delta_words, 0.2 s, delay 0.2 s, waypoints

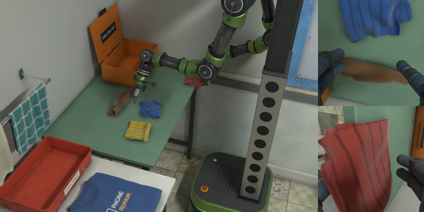R 238 1395 2114, -78 59 20, -58 -80 14, 78, tips 0 -48 145, 12 47 147, -12 47 147. L -101 1297 1809, -15 97 20, -34 14 -93, 79, tips 0 49 145, 12 -48 146, -12 -47 147. Base. Camera 1401, 1 60 80, 100 -1 0

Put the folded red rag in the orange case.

R right 10 up 5 near 3 tipleft 1 close 20t500514499i500490499m500489499 L right 0 tipaway 0 open 1t500500500i500500500m500500500 B500500500
